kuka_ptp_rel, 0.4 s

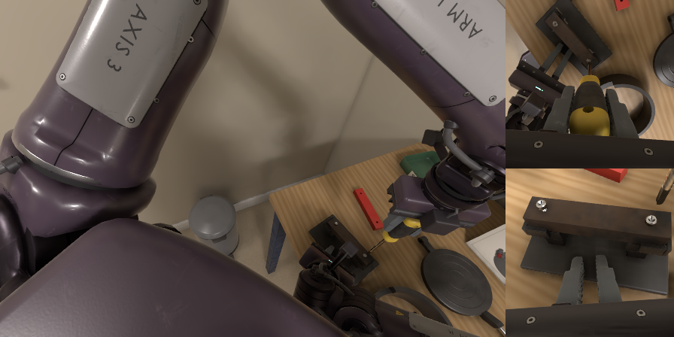R joints 57 25 -117 115 11 -91 -73, 386 -15 884, 73 -6 -68, -8 -100 -1, 13. L joints 135 -6 -123 99 -46 39 41, 410 -73 1096, 0 0 -100, 41 -91 0, 33. Torso joints 804. Base. Camera 112 43 1507, 48 36 -80, 60 -80 0

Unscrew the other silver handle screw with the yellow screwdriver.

R: PTP_REL {A1 -0.05, A2 -0.01, A3 0.04, A4 -0.07, A5 -0.01, A6 0.05, A7 -0.03}
L: PTP_REL {A1 5.26, A2 -3.36, A3 -5.47, A4 0.87, A5 10.67, A6 2.90, A7 -40.67}
L: GRIP(0.2)
